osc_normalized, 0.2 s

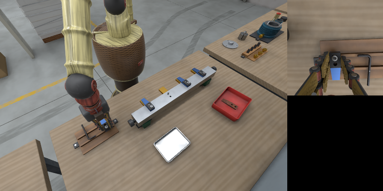R 408 -547 928, 0 0 -100, -31 -95 0, 26. Base. Camera 720 -649 1501, -37 48 -80, 81 59 -3

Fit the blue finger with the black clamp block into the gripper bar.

[0.012, 0.024, 0.155, 0.000, 0.000, 0.000, 0.75, 0.000, 0.000, 0.000]
